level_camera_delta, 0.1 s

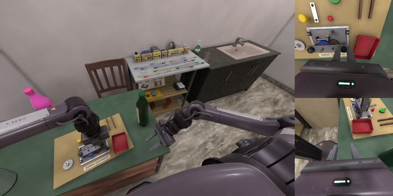R 13 578 216, -71 64 -30, -39 0 92, 40. L -238 596 230, 0 100 0, 93 0 36, 19. Base. Camera 669, 0 73 68, 100 0 0

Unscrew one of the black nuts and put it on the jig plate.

R500500500 L499501500500500500515 B500500500
